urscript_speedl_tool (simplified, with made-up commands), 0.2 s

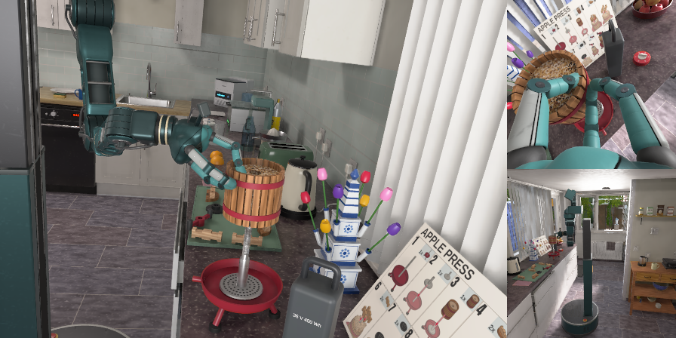R -12 270 750, 78 51 -36, -62 63 -47, 7, tips 0 -25 152, 5 3 151, -4 2 152. Base. Camera 1452, 4 30 95, 99 -12 0

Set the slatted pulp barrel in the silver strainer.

speedl(in_tool([-0.070, 0.080, 0.062, 0.00, 0.00, 0.00]), a=5)
rq_move(197)
set_thumb([0.000, 0.000, 0.000])
set_index([0.000, 0.000, 0.000])
set_middle([0.000, 0.000, 0.000])
set_base([0.000, 0.000, 0.00])
